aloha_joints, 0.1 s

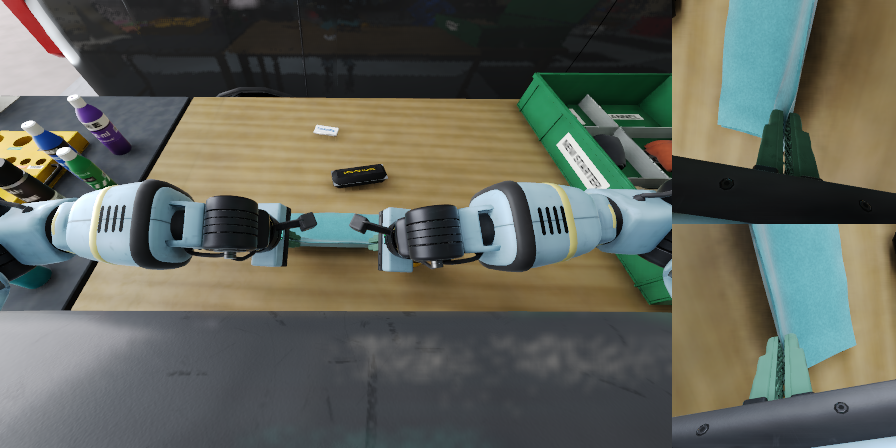R joints 96 39 -98 130 -137 73 8, 409 -85 44, 39 23 -89, 92 -4 39, 4. L joints 90 42 -91 129 -135 73 -4, 416 93 46, 36 -25 -90, -92 4 -39, 4. Torso joints 440. Base. Head 0 58. Camera 164 0 518, 53 0 -85, 0 -100 0
[1.577, 0.728, -1.585, 2.255, -2.349, 1.277, -0.070, 0.04, 1.673, 0.683, -1.712, 2.269, -2.387, 1.266, 0.132, 0.04, 0.440, 0.000, 0.000, 0.000, 0.002, 1.010]

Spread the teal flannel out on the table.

[1.533, 0.734, -1.613, 2.308, -2.470, 1.299, -0.018, 0.00, 1.626, 0.683, -1.744, 2.323, -2.523, 1.304, 0.192, 0.00, 0.440, 0.000, 0.000, 0.000, 0.002, 1.009]
